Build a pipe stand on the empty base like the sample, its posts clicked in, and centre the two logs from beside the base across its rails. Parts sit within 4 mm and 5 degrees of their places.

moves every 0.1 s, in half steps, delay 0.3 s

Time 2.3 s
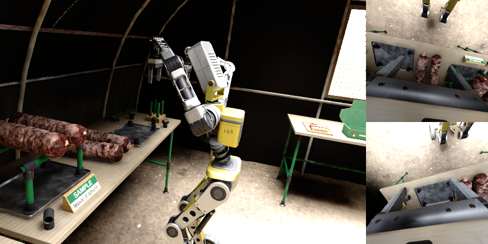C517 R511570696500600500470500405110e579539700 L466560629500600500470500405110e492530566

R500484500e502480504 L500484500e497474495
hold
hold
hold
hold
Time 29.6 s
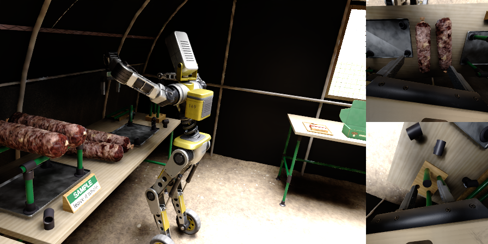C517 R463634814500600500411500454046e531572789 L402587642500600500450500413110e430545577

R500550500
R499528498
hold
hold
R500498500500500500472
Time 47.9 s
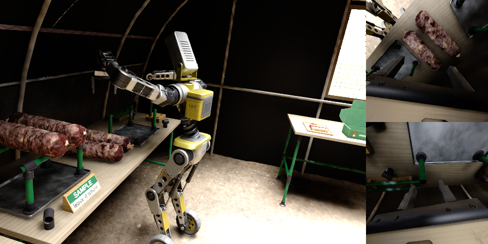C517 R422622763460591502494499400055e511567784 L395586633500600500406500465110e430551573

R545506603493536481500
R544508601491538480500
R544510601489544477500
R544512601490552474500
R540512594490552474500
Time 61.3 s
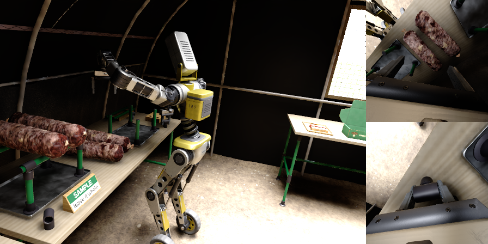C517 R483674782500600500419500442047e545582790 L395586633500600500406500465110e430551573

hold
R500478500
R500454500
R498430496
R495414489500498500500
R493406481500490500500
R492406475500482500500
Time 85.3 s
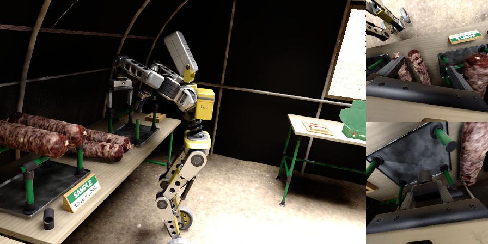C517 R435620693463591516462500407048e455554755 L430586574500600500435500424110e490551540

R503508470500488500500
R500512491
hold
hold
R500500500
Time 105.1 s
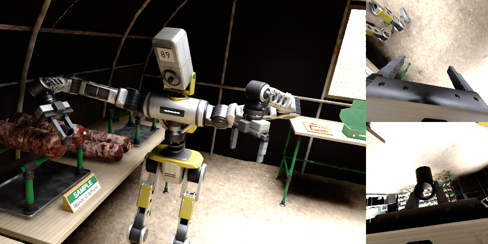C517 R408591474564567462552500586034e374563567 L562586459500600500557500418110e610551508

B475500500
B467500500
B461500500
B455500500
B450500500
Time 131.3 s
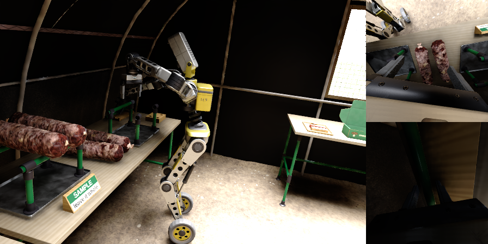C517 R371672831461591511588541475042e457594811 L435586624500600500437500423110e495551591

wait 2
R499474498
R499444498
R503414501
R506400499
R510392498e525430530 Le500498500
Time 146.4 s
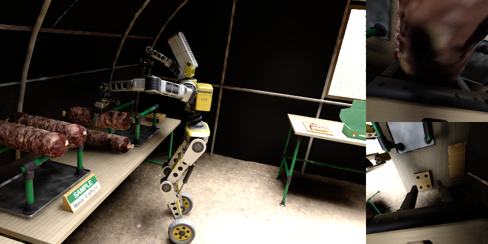C517 R433581799500600500404500527049e489557834 L388627631480598502489500401098e466560605

L533458579e496470520
L535462578e493472523
L536466580e491474527
L536468580e490474529
L534470581e488472535
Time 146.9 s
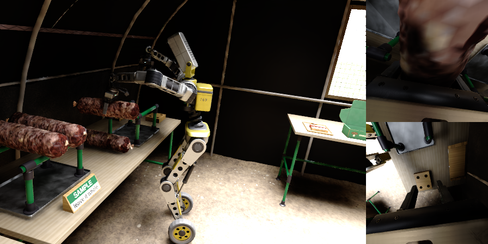C517 R433581799500600500404500527049e489557834 L397617651480598502489500401098e466552609

L534470581e487474537
L536472580e487474542
L536474580e487474546
L536474580e487476548
L536476580501504502500e488478550
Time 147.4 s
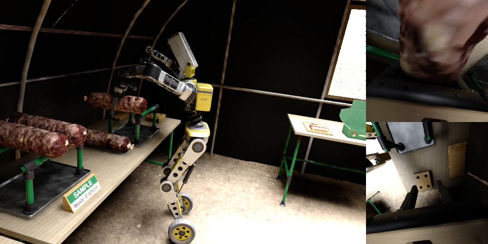C517 R433581799500600500404500527049e489557834 L406613673480598502489500401098e463546618

L536478580501506502500e488480554
L534480581501508502500e487484557
L534484581501508502500e488486559
L534488581501508502500e489490561
L534490581503510501500e491492564
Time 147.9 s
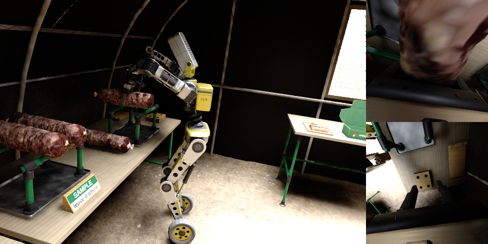C517 R433582799500600500404500527049e489557834 L415610696480598502487500401098e458540632

L534492581502510499500e493494565
L534496581501510502500e495498569
L533498578501510502500e496502566
L527498565501508502500e498502556
L520500546501506502500e500502542
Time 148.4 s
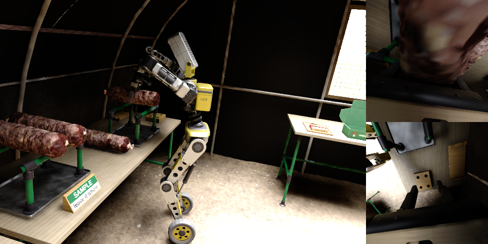C517 R433581800500600500404500527049e489557834 L424611718481598504479500402098e455539649

L511500523e500502522
L505500506e499502507
hold
hold
hold
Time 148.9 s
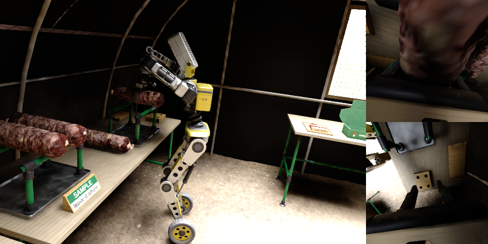C517 R433581800500600499404500527049e489557834 L430614734480598505473499404098e454541663

L502486499
hold
hold
hold
L504486498
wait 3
L504494500
L504502500e501500502
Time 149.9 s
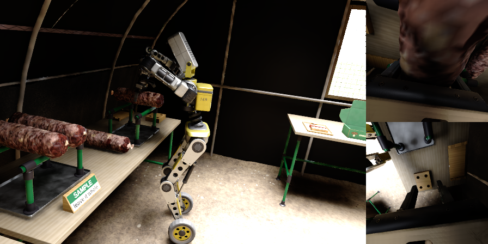C517 R433582800500600499404500527049e489557834 L430615734480598505473500404098e453541663

L506506499e499502503
L504504498e499502503
L504502498e499500503
L502500499e501500502
L502500499e501500502
L502514499500500500510e499502503
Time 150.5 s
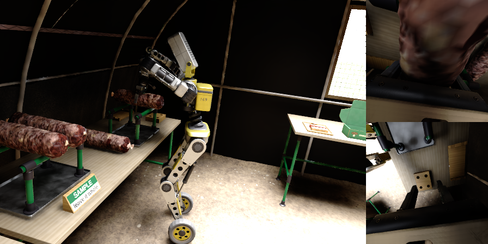C517 R433582800500600499404500527049e489557834 L430619734480598505473500404098e453542663

Le499500503
L502512499
R500500500
hold
hold
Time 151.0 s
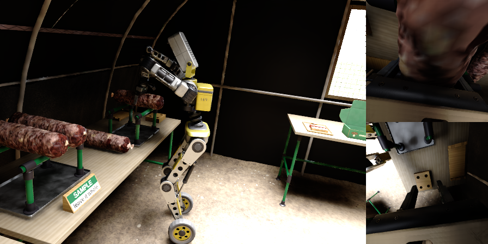C517 R433581799500600500404500527049e489557834 L430621734480598506473500404108e452543664

hold
L502476499
L500446500
L500416500
L500402496e524462484
L499408479e524464471
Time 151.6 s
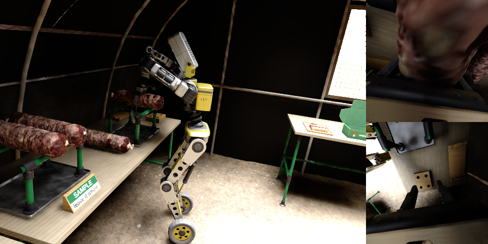C517 R433582800500600500404500527049e489557834 L430619734480598505473500404108e453542663

L495426456499500498500e518476454
L489460426499500494500e509490431
L487490402498500492500e505502413
L482508393497500493500e505512409
L478518393497500493500e508520414
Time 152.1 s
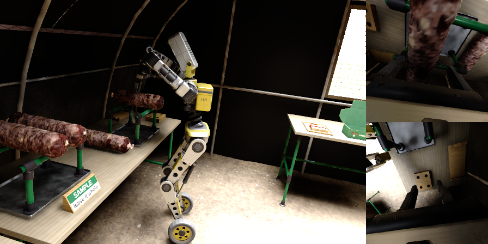C517 R434581800500600499404500527049e489557834 L430596729480598505473500404108e458534656

L473524398498500492500e509526421
L468530400497500493500e508530429
L461534404497500493500e507534439
L454540409497500495500e505536449
L448546414497500495500e501536460
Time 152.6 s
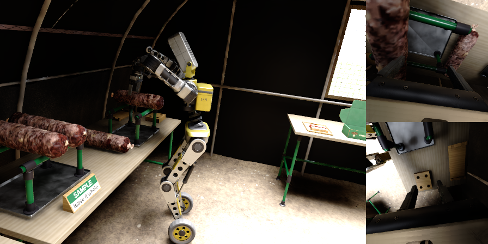C517 R433581800500600499404500527049e489557834 L424598701487599504473501404108e460538632

L444550420497500495500
L440554429497500495500
L435558433498500496500
L434560436498498496500
L433562439498498496500
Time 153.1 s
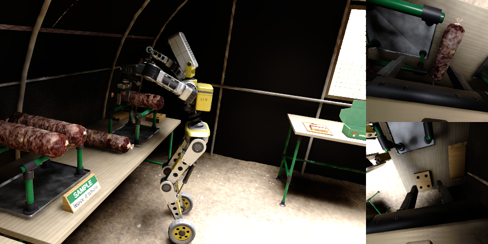C517 R433581799500600500404500527049e489557834 L412609676494600502473501404108e461548619

L438568445497500495500e475538521
L445576451
L459580464499500498500
L474580477
L484572490
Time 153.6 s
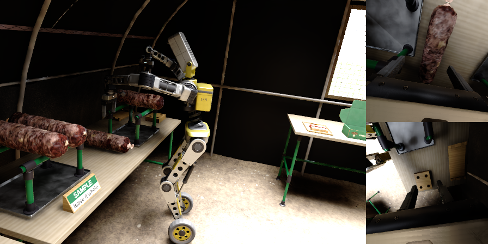C517 R433581799500600500404500527049e489557834 L394627658499600501473501404108e455560620

L492560497
L497540499
L500520500
L500508500
hold
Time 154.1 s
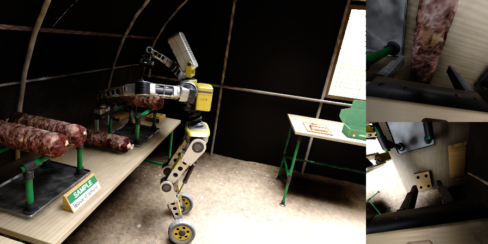C517 R433581800500600500404500527049e489557834 L387647652500600501473501404108e451573624

hold
hold
L504516503
L504532505e494506510
L504544503e494516510
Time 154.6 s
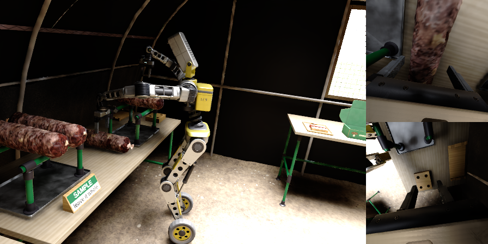C517 R433581799500600500404500527049e489557834 L387650652500600501473500404108e450574624

L501544502
L500546500
L500546500
L500548500
L500548500
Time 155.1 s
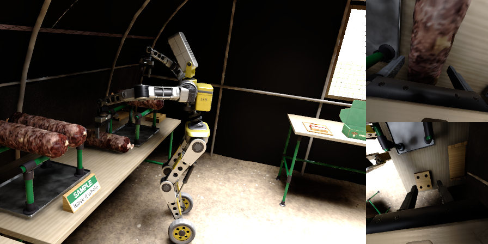C517 R433581799500600500404500527049e489557834 L388660652500600501473501404108e450578625

L500542500
L500536500
L500520500
L500506500
hold
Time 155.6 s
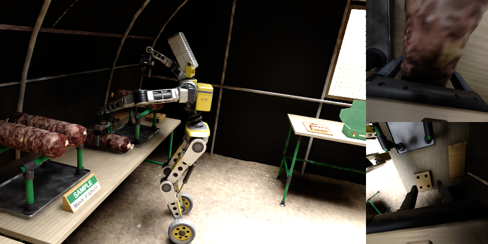C517 R433581799500600500404500527049e489557834 L388673652500600501473501404108e449586628

L500500500500500500480
hold
hold
hold
hold
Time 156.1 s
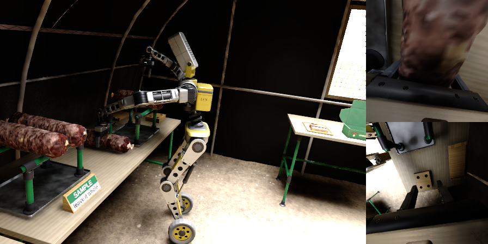C517 R433581799500600500404500527049e489557834 L388675653500600501473500404098e449588629

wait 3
L498500501
hold
hold
L498476501
L498448501e499464489
L496412502e501442484
L496390506499500503500e507436481
L499376507e510430480
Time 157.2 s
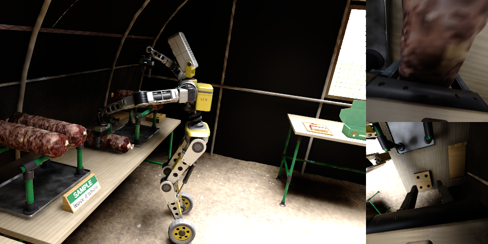C517 R433582799500600500404500527049e489557834 L388674652500600500473500404098e449588629

L503382507
L504388509
L508396512
L510396515e512450492
L514396520e510448498
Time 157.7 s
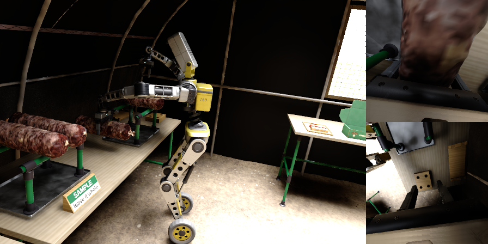C517 R433581799500600500404500527049e489557834 L388651653500600500473500404098e450573624

L519398526e513450498
L524402533e513454500
L532414544e512456503
L540426552e512458506
L549446561e509464509
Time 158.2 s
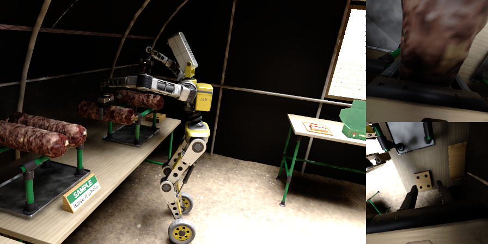C517 R433581799500600500404500527049e489557834 L392627658501600500473500404098e454561622

L554464567e506472513
L554476572e501476517
L554480572e498478523
L553482574e496478529
L551484575e495480536
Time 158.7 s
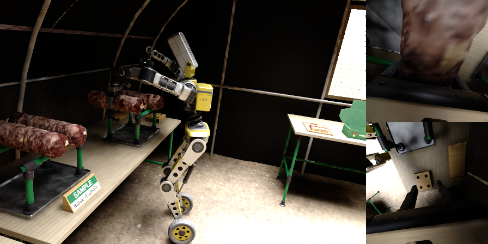C517 R433582799500600500404500527049e489557834 L403614673500600500473500404098e456552624

L544486579e492482544
L539492577e488486550
L528496564e489492543
L521502548e491498533
L510504526e493502519
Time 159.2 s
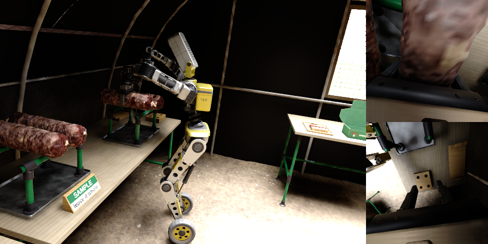C517 R433582799500600500404500527049e489558834 L417613693500600500473500404098e454547632

L503502507e496502506
Le500498500
L499488498
hold
hold
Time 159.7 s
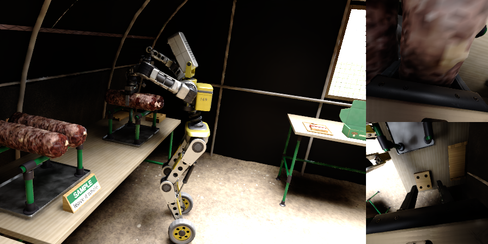C517 R433581800500600500404500527049e489557834 L422617704500600500473500404098e451548640

hold
hold
L504486500
hold
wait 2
L502494499501498502500
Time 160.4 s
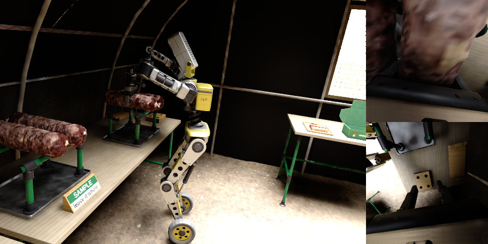C517 R433581799500600500404500527049e489557834 L421617704500600500473500404098e451548640

L504502500
L504506498
L502502499e499502503
L503500501e499502503
L503500501e499500503
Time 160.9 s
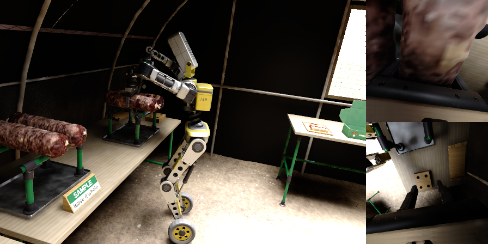C517 R433581799500600500404500527049e489557834 L422619704499600500474500403098e451548640

L503500501e499500503
L503516501500500500510e499500503
hold
hold
hold
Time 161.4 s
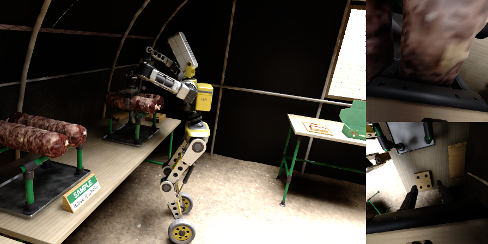C517 R433581799500600500404500527049e489557834 L422621704499600500474500404098e451549640

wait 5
L499502498
hold
hold
L499478498
L499450498
L500422500
